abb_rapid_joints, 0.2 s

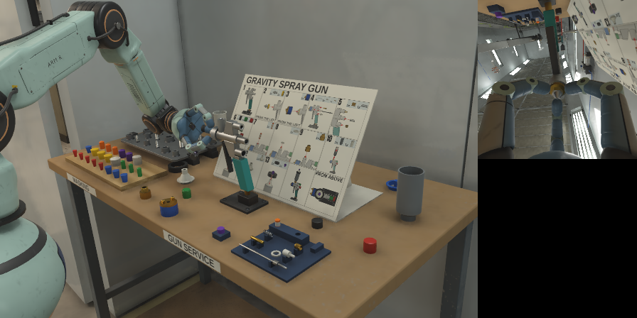R joints -24 59 82 -70 106 100, 485 -9 945, -1 -100 0, 79 -1 62, 25, tips 0 -21 132, 18 11 133, -17 10 132. Torso joints 260. Base. Camera -170 -836 1268, 62 70 -35, 73 -68 -7
MoveAbsJ [-24.3,58.5,81.9,-70.2,105.7,100.0], vmax, fine, tool0;
g_MoveTo 24.8;
Set_thumb [0.0,-20.6,132.4];
Set_index [17.7,10.8,132.6];
Set_middle [-17.5,9.5,132.3];
Set_torso [259.6];
Set_base [0.0,0.0,0.0];

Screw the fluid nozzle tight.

MoveAbsJ [-24.3,58.4,82.0,-70.0,105.4,72.0], vmax, fine, tool0;
g_MoveTo 25.2;
Set_index [18.0,11.0,132.0];
Set_middle [-17.5,10.5,132.3];
Set_base [0.0,-0.1,0.0];
